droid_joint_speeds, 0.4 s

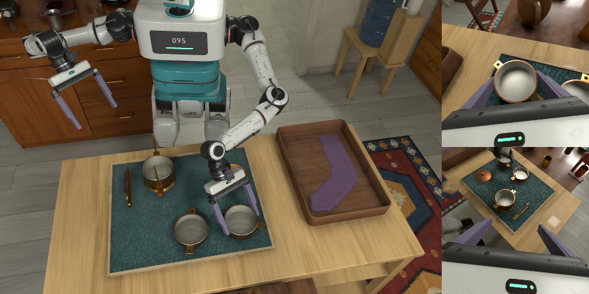R joints 59 74 -30 122 -78 84 -3, 429 -250 261, 37 44 -82, 76 -65 0, 128. L joints 71 23 -76 69 -148 85 84, 685 244 51, 50 38 -78, 61 -79 0, 110. Torso joints 330. Base. Camera 1241 199 1086, -64 -3 -77, -5 100 0

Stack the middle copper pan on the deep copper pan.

[0.00, 0.00, 0.00, 0.00, 0.00, 0.00, 0.00, 0.00, 0.13, 0.11, 0.06, 0.54, 0.15, 0.23, -0.15, 0.22, 0.000, 0.000, 0.000, 0.000]
